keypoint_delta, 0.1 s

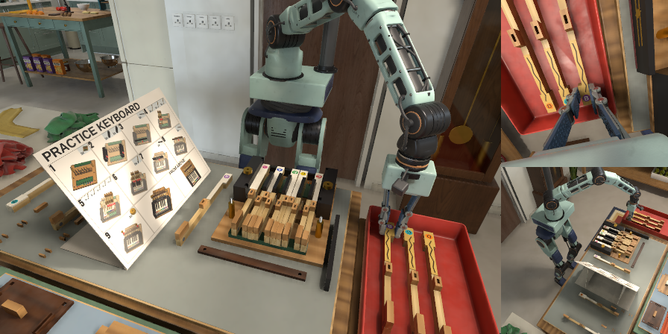R 343 536 575, 0 100 -1, -94 0 34, 21. Base. Camera 579, 0 54 84, 100 0 0

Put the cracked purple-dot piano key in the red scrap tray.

R500505500489500504511500496 B500500500
